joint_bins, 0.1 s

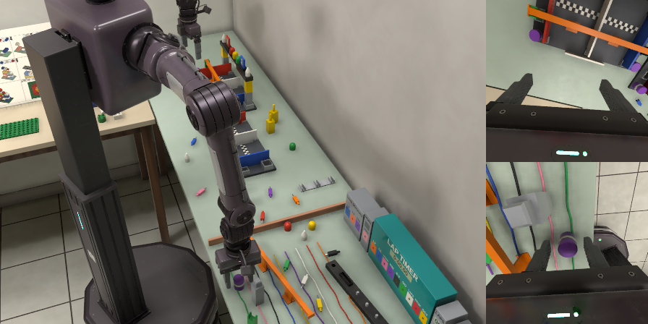R joints 56 107 -140 102 -8 -2 9, 35 -528 808, 0 0 -100, -93 37 1, 53. L joints 100 45 -125 76 -64 14 111, 548 346 974, 0 0 -100, -18 -98 0, 110. Torso joints 845. Base. Camera -514 -1220 1963, 49 59 -64, 75 -66 -3

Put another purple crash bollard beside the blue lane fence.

128 128 128 128 128 128 128 124 128 128 128 128 128 128 128 255 128 128 128 128
